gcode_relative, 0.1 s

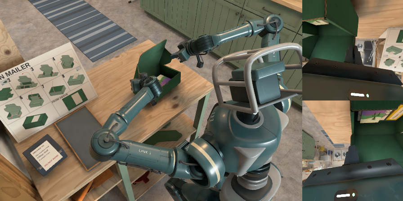R 507 -120 1013, 71 14 -69, -26 96 -8, 0. L 513 108 988, 80 -22 -57, 34 93 13, 3. Base. Camera -111 542 1761, 49 -40 -77, -65 -76 -2

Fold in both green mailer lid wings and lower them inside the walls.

T1 G91 G1 X-2.6 Y4.7 Z-4.3 A2.1 B-2.8 C-6.0 S0.3
T2 G91 G1 X-3.6 Y-4.9 Z-3.4 A-2.7 B-2.5 C6.1 S0.0
